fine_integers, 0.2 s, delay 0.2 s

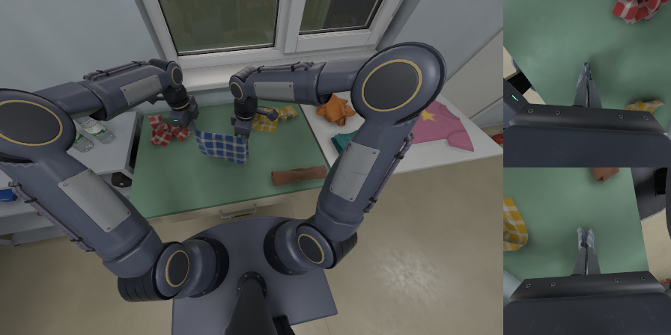R 442 -59 936, 1 5 -100, -93 36 0, 2. L 517 129 937, -2 -5 -100, 93 -36 0, 3. Base. Head -10 60. Camera 38 -12 1432, 49 -9 -87, -18 -98 0
44246,-5871,93624,-17541,25576,507,241,51711,12911,93718,25609,17611,-663,280,0,0,0,-1784,10511

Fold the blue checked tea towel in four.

47659,-7459,93507,-20745,23080,548,0,50094,12669,93557,23086,20782,-641,68,1,-6,-5,-1784,10511
